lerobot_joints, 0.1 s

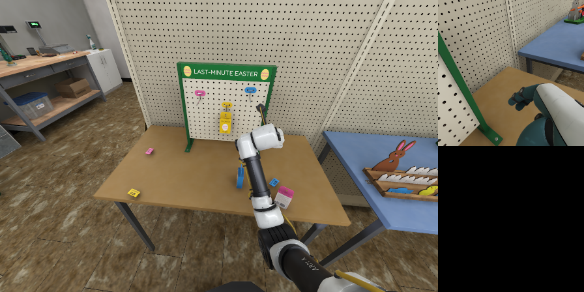R joints 33 10 100 -27 -87 95, 592 -386 1011, 70 1 -71, 1 -100 -1, 87, tips 15 -4 125, 24 98 126, 7 98 125, -10 40 66, -22 39 60. Torso joints 324. Base. Head -16 37. Camera 102 -27 1435, 74 -22 -64, -28 -96 1
{"j1.pos": 32.8, "j2.pos": 9.5, "j3.pos": 99.6, "j4.pos": -27.0, "j5.pos": -86.9, "j6.pos": 94.6, "grip.pos": 90, "thumb_x.pos": 14.7, "thumb_y.pos": -3.9, "thumb_z.pos": 124.6, "index_x.pos": 24.1, "index_y.pos": 97.7, "index_z.pos": 125.5, "middle_x.pos": 6.8, "middle_y.pos": 97.8, "middle_z.pos": 125.5, "ring_x.pos": -9.7, "ring_y.pos": 40.0, "ring_z.pos": 66.0, "little_x.pos": -21.7, "little_y.pos": 39.2, "little_z.pos": 59.6, "t1.pos": 323.8, "forward.pos": 0.0, "left.pos": 0.0, "turn_left.pos": 0.0, "pan.pos": -16.2, "tilt.pos": 36.6}

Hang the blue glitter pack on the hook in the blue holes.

{"j1.pos": 28.0, "j2.pos": 13.2, "j3.pos": 105.4, "j4.pos": -18.4, "j5.pos": -84.7, "j6.pos": 90.9, "grip.pos": 91, "thumb_x.pos": 14.7, "thumb_y.pos": -4.2, "thumb_z.pos": 124.6, "index_x.pos": 24.0, "index_y.pos": 98.0, "index_z.pos": 125.4, "middle_x.pos": 6.7, "middle_y.pos": 98.3, "middle_z.pos": 125.4, "ring_x.pos": -9.7, "ring_y.pos": 40.0, "ring_z.pos": 65.4, "little_x.pos": -21.5, "little_y.pos": 39.2, "little_z.pos": 59.7, "t1.pos": 323.8, "forward.pos": 0.0, "left.pos": 0.2, "turn_left.pos": 0.0, "pan.pos": -16.3, "tilt.pos": 36.6}
